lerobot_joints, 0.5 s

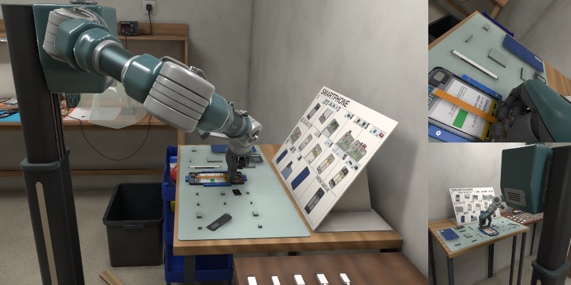R joints 72 46 -104 101 99 -35 -41, 447 -42 858, -4 3 -100, 10 99 2, 0, tips 17 37 107, 19 56 108, 6 44 68, -10 41 60, -21 40 55. Torso joints 765. Base. Camera 308 -979 1306, 9 94 -33, 100 -8 2
{"j1.pos": 72.0, "j2.pos": 45.9, "j3.pos": -103.9, "j4.pos": 101.3, "j5.pos": 99.1, "j6.pos": -34.9, "j7.pos": -41.1, "grip.pos": 0, "thumb_x.pos": 17.3, "thumb_y.pos": 36.5, "thumb_z.pos": 106.5, "index_x.pos": 18.6, "index_y.pos": 55.9, "index_z.pos": 107.9, "middle_x.pos": 6.2, "middle_y.pos": 43.6, "middle_z.pos": 67.7, "ring_x.pos": -9.5, "ring_y.pos": 40.8, "ring_z.pos": 60.4, "little_x.pos": -21.3, "little_y.pos": 40.3, "little_z.pos": 54.6, "t1.pos": 765.0, "forward.pos": 0.0, "left.pos": 0.0, "turn_left.pos": 0.0}

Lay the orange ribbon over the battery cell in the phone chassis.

{"j1.pos": 71.4, "j2.pos": 45.7, "j3.pos": -103.8, "j4.pos": 100.9, "j5.pos": 99.1, "j6.pos": -34.6, "j7.pos": -41.6, "grip.pos": 0, "thumb_x.pos": 17.3, "thumb_y.pos": 38.6, "thumb_z.pos": 105.3, "index_x.pos": 18.9, "index_y.pos": 53.1, "index_z.pos": 106.4, "middle_x.pos": 6.1, "middle_y.pos": 43.6, "middle_z.pos": 67.6, "ring_x.pos": -9.6, "ring_y.pos": 41.0, "ring_z.pos": 60.2, "little_x.pos": -21.0, "little_y.pos": 40.3, "little_z.pos": 54.5, "t1.pos": 765.0, "forward.pos": 0.0, "left.pos": 0.0, "turn_left.pos": 0.0}
